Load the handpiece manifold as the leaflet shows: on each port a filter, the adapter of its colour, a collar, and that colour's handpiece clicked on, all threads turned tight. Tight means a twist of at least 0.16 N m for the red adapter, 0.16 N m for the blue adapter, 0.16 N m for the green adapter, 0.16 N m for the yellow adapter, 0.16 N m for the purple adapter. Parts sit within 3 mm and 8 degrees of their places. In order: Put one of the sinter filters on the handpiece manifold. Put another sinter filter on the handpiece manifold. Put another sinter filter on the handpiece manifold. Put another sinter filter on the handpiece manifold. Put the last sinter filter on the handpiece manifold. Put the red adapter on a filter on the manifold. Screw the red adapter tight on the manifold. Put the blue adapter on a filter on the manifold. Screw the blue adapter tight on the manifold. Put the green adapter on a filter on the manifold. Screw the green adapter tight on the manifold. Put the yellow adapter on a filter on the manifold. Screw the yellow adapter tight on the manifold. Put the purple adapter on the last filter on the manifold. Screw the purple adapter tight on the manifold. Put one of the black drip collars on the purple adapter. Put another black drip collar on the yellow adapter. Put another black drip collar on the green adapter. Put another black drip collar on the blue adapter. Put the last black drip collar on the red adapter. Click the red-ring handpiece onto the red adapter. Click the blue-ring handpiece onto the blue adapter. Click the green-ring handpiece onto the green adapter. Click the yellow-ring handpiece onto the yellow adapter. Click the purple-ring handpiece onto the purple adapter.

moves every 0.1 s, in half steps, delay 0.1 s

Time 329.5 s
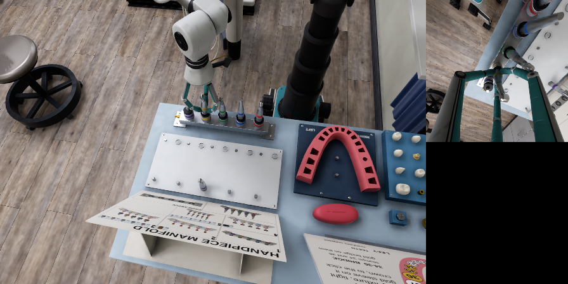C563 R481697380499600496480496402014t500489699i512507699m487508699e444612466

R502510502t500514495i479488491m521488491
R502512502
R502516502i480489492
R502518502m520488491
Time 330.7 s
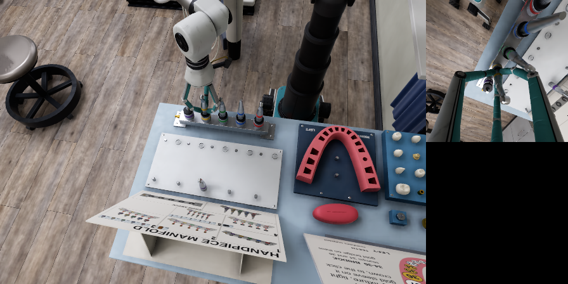C563 R481698380499600496480496402012t500490698i511506698m487508698e444612466

R500498502
R500492502
hold
hold
hold
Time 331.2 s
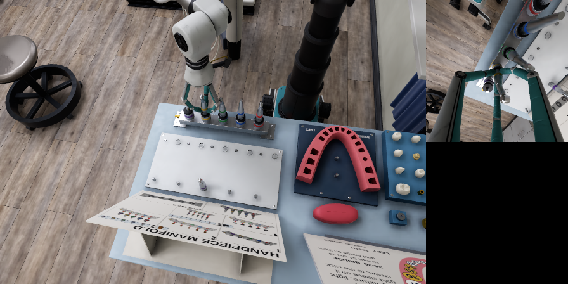C563 R481698380500600496480496402013t500490699i512507699m487508699e444612466

R500492502
hold
R500490502
Ri479488491m520488492
hold
hold
R502496502
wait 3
R502496502
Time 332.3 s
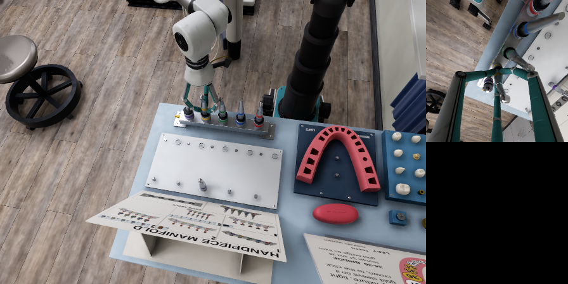C563 R481697380499600496480496402012t500491699i512507699m487508699e444612466

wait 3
R502494502t500510496i485491494m514491494
R500492502500498500500t500503499i496497499m504497499
Rt500499500i501500500m499500500
Rt500499500i501501500m499501500
Rt500499500i501501500m498501500
R502494502t500498500i501501499m498501500
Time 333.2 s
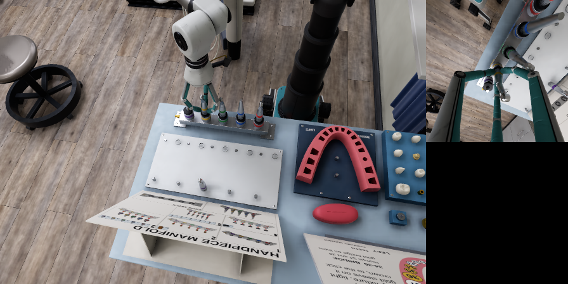C563 R481697380500600496481496402017t500488699i515508700m485509699e444612466

R504484501t500491500i504503499m495503500
R505470503500502500500t500487500i510506499m491505500
R505446505t500489500i508505500m493504500
R505426505i504502500m497501500
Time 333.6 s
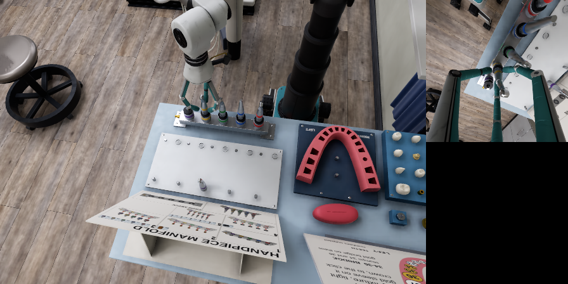C563 R481695380499600496481496402031t500480699i519511699m480512699e443611466

R504404501
R502400489
R500418449
R500450404502500500500
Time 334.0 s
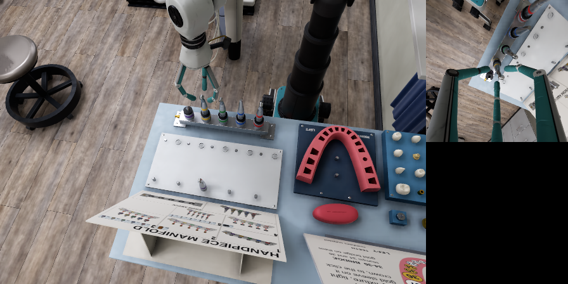C563 R481678380499600496480496402040t500474699i523513699m477513699e443607466

R498486366504500499500
R497508348e540552362
R498518343502500502500
R497520346502500502500
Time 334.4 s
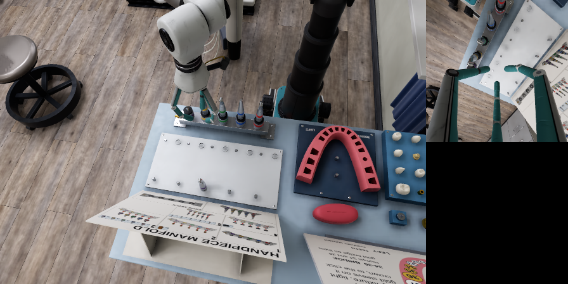C563 R480676356501600498480498402040t500474699i523513699m477513699e447615446

R496524346
R495532350500500502500
R497558378
R498584417498500502500
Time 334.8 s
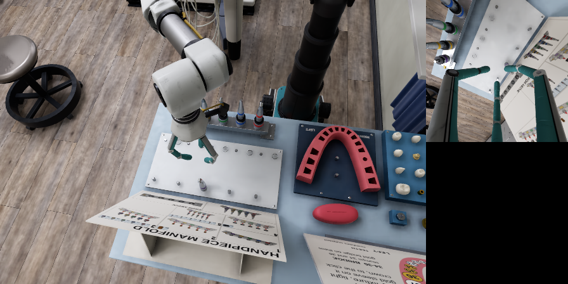C563 R479681329501600500480501402040t500474699i523513699m477513699e459620421

R498604460
R497608486e523536491
R498604500e515534501
R500590502
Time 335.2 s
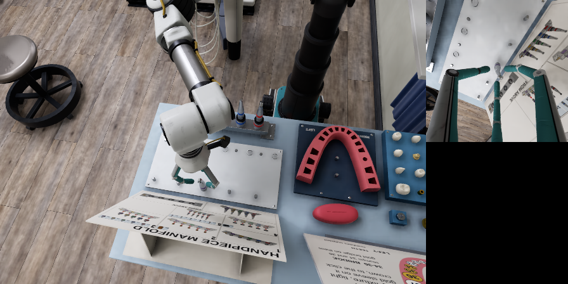C563 R479699321501600501480501402040t500474699i523513699m477513699e468626413

R502560502498500502500
hold
hold
hold
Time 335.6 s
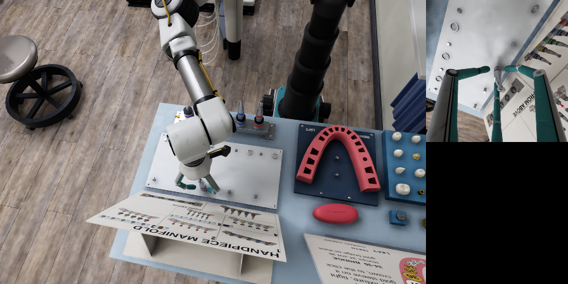C563 R478709321500600500480500402040t500474699i523513699m477513699e470630413

hold
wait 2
R503506504
R503516504
R503524504
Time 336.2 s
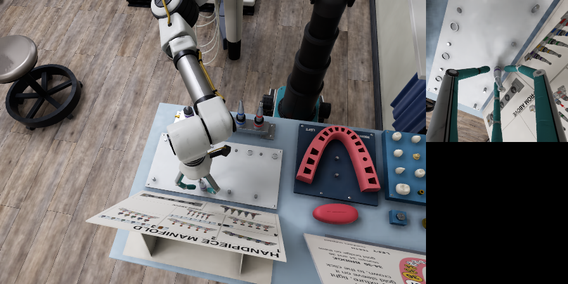C563 R478709321500600500480500402040t500474699i523513699m477513699e470630413

R502522502
R502516502
hold
hold
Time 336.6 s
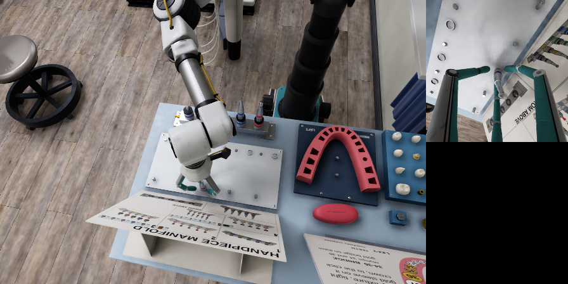C563 R478713321500600500480500402040t500474699i523513699m477513699e471631413

hold
Rt500504500i497498500m504498500
hold
Rt500504500i497498500m504498500
Rt500504500i497498500m504498500
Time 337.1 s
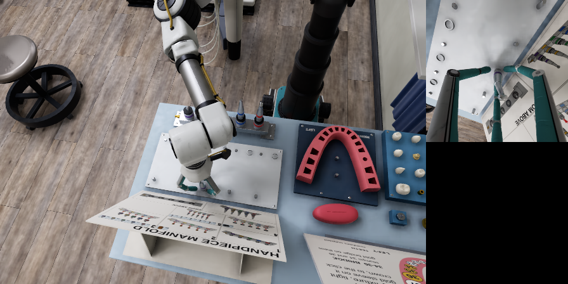C563 R478714321500600500480500402034t500477699i521512699m480512699e471632413

Rt500504500i497498500m504498500
Rt500504500i497498500m504498500
Rt500504500i497499500m504498500
Rt500504500i497499500m504498500
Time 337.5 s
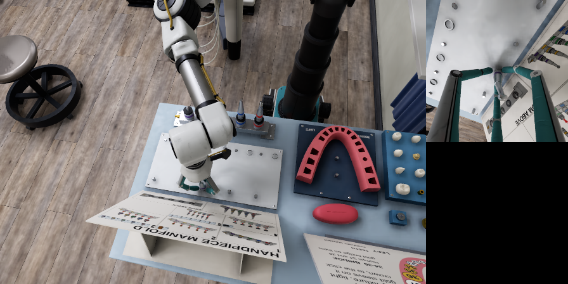C563 R478714321500600500480500402025t500482699i518510699m484509699e471632413

Rt500504500i497499500m504497500
Rt500504500i497498500m504497500
Rt500504500i497498501m500499500
Rt500501500i498499500m503498499
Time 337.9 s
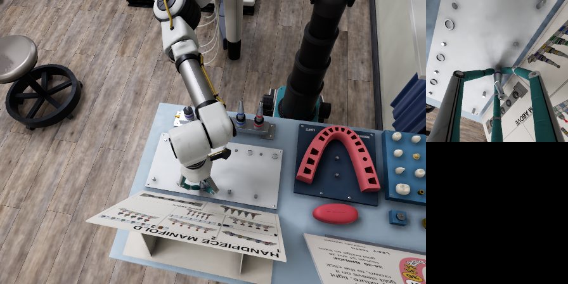C563 R478714321500600500480500402016t500487700i515508699m488507700e471632413

Rt500505498i493496498m509495497
Rt500504498i494497497m508495497
Rm507496497
hold
Rm506497498
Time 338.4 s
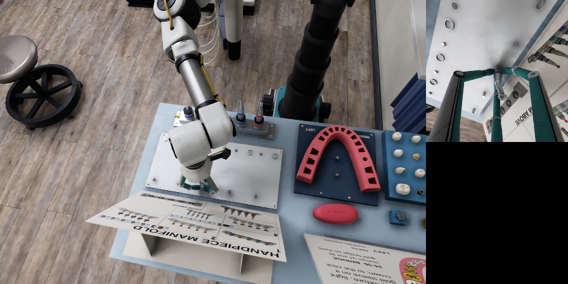C563 R478714321500600500480500402015t500487699i514508699m489506699e471632413

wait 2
R502484502
R502468502
R502444502
R502430508
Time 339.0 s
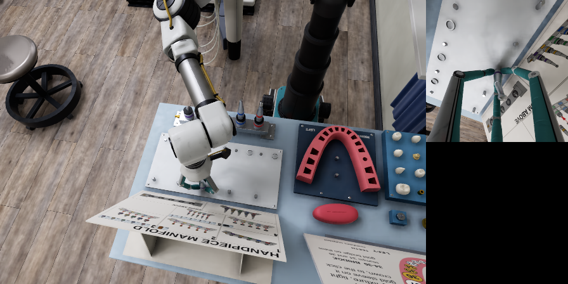C563 R478712321500600500480500402015t500487699i514508699m489506699e470631413

R497416529t500504499i494496498m508497498
R491414557t500505499m509497497
R483430593498500500500t500506498i492495497e431472585
R479454622m509496496
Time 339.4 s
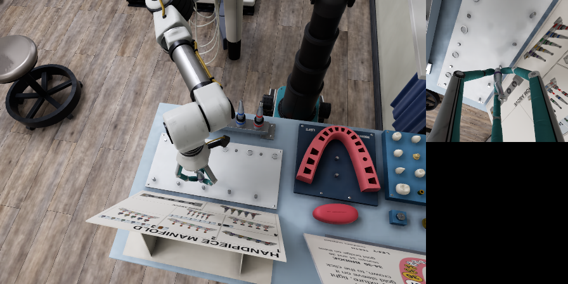C563 R478699325499600500480499402014t500487699i514508699m489506700e465627417

R475470641i491495497m509495496
R474476648500500498500
R474476648
R474476648498500500500
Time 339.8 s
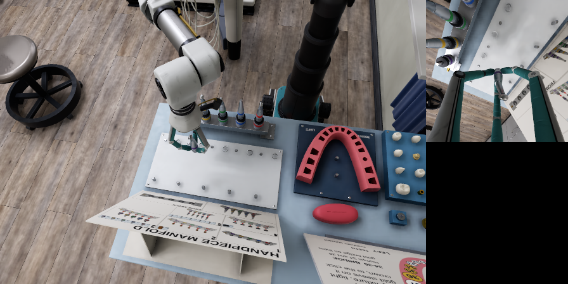C563 R473692348499600498480498402014t500488699i514508699m489506699e452622439

R475476645
R478480639
R483498609500500498500
R488518576
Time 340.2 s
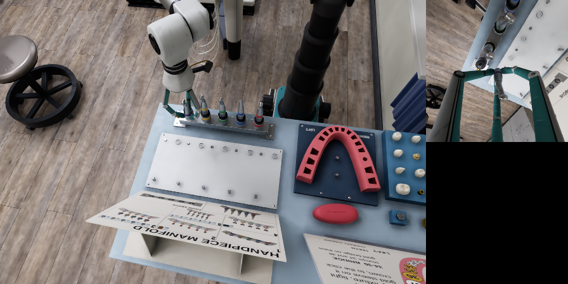C563 R468689373498600496480496402014t500488699i514508699m489506699e443610464

R495522540
R501512516502500500500
hold
hold
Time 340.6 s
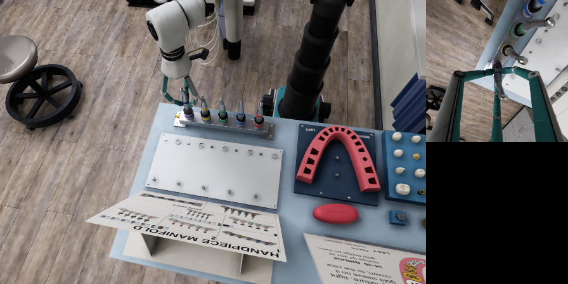C563 R466692383499600496480496402014t500488699i514508699m489506699e442604473

hold
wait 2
R502498500
R500502500
R500506500
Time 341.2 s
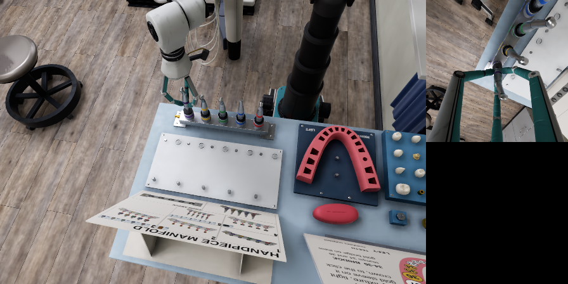C563 R466692383499600496480496402014t500488699i514508699m489506699e442605473

R502508502
R502510502i490495496m509497497
R502510502
R502512502
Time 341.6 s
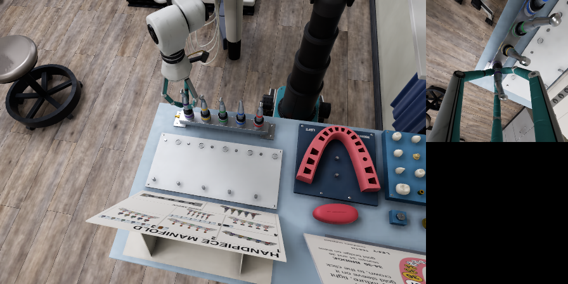C563 R466694383499600497480496402014t500488699i514508699m489506699e442605473

R502512502
R502512502
R502508502
R502504502
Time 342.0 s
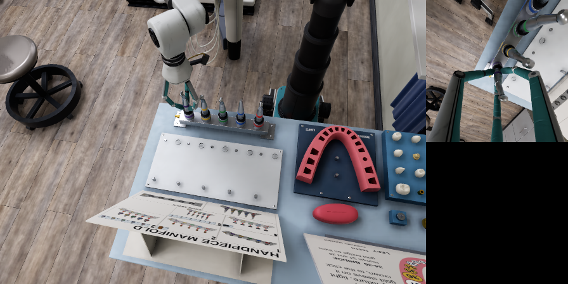C563 R466697383499600497480496402014t500488699i514508699m490507699e442606472

hold
hold
hold
R502498502t500507498i488495496m511494496
R502500502t500512496i481491493m517491493
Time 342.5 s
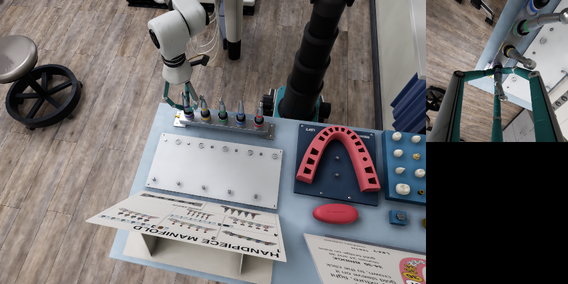C563 R466697383499600496480496402014t500488699i514508699m490507699e443607472

R502504502t500514495i479489491m519490492
R502508502
R502512502m519490492
R502514502
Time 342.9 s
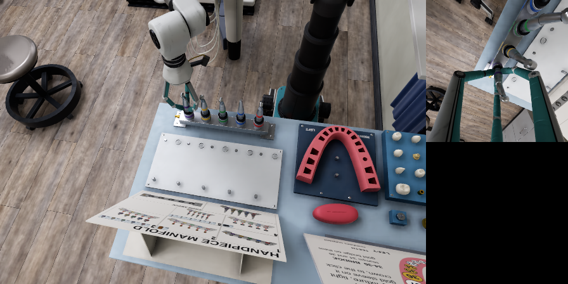C563 R466698383499600496480496402012t500489698i513508698m490506699e443607472

R502516502500500500500
R502518502
hold
R502514502
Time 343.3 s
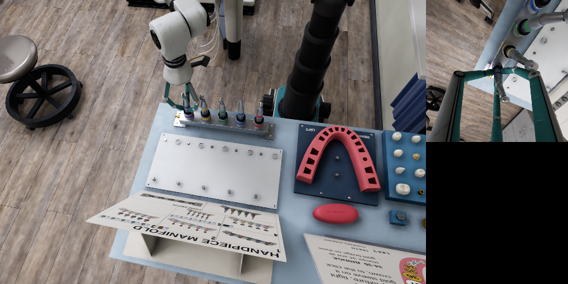C563 R466698383499600496480496402012t500489698i514508698m490505698e443607472

R502506502m519492493
R502500502
hold
hold
hold
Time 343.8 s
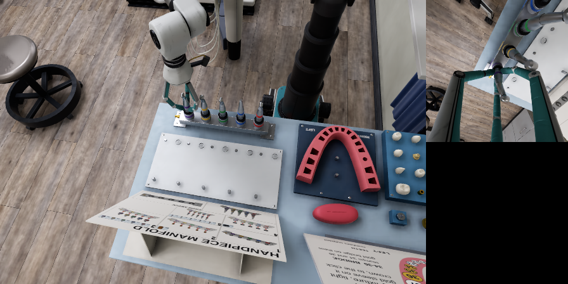C563 R466698383499600496480496402012t500489698i514508698m490506698e443607472

R502496502
R502492502
hold
hold
hold
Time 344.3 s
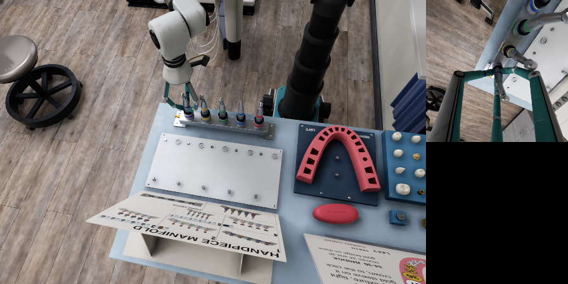C563 R466698383499600496480496402012t500489698i514508698m490506699e443607472

Rt500507498i489494497m510496497
R502494500500498500500t500500499i499500500m501500500
Rt500499500i501500500m499500500
Rt500499500i501501500m499501500
Rt500499500i501501499m498501499
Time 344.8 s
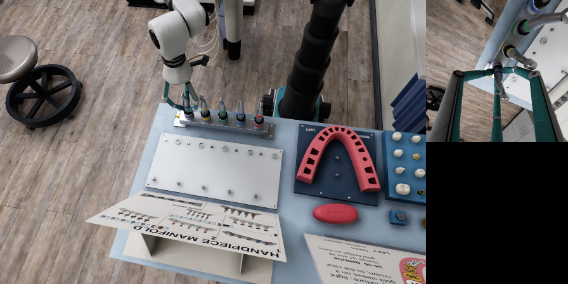C563 R466697383499600496481496402016t500487698i516509699m489506699e443607472

R504496501t500498500i502501500m498502500
R505486503t500490500i507504500m491505500
R505470503500502500500t500488501i508505501m490506501
R503444506t500491501i505503501
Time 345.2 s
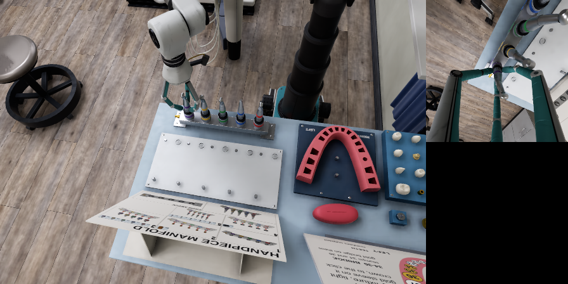C563 R466696383499600496481496402029t500480699i520511699m483510699e443607472

R503420506i501501500
R500398502
R493388495
R466390470502500500500
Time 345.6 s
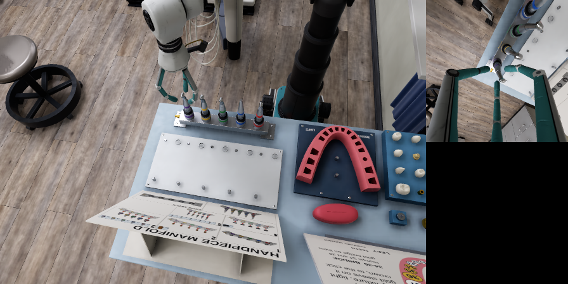C563 R466685383499600496480496402039t500474700i523513699m478513700e442602474

R438400445506500499500e500506447
R425420431
R430440434506500499500
R455464458
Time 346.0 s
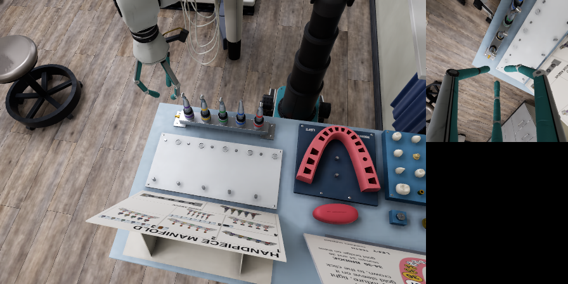C563 R455666374500600498480499402039t500474700i523513699m478513700e442602467

R480482481502500502500
hold
hold
hold
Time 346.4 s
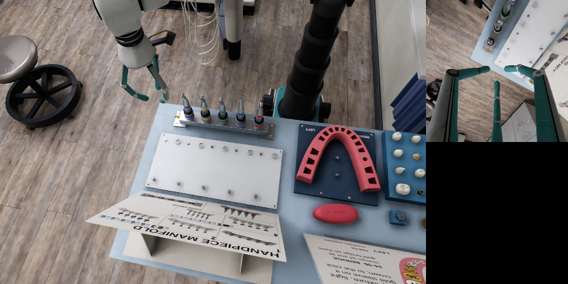C563 R450663370500600500480500402039t500474700i523513699m478513700e442604461

hold
hold
hold
hold
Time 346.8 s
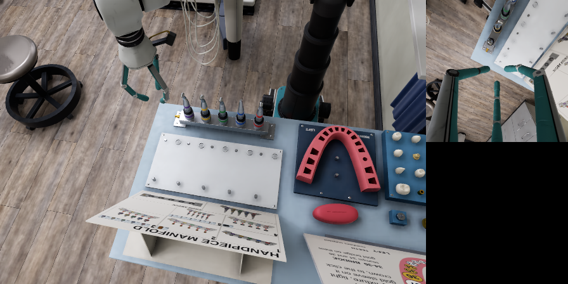C563 R450663370500600500480500402039t500474700i523513699m478513700e442604460

hold
hold
hold
hold
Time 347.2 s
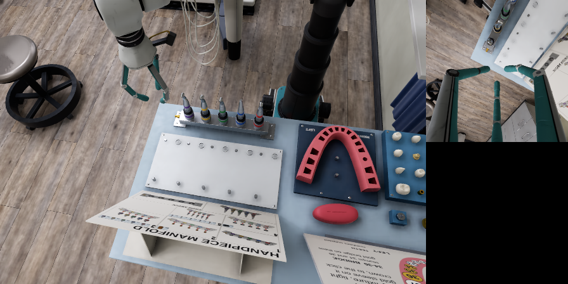C563 R450663370500600500480500402039t500474700i523513699m478513700e442604461

done
